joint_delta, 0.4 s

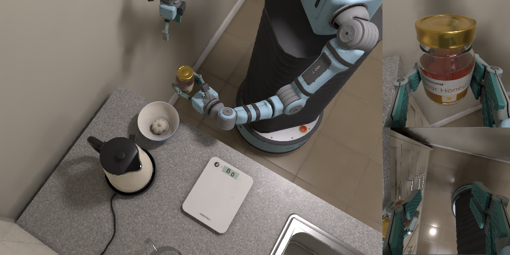R joints 84 -16 30 -2 -109 -131, 565 -62 173, 9 2 -100, -55 -84 -7, 78. L joints 33 13 69 -99 72 -77, 559 107 71, 44 -86 -25, -90 -43 -10, 68. Torso joints 370. Camera 650 716 1280, -6 -33 -94, -97 23 -2

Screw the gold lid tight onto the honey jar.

R495500522501488384500 L577373398404505460490
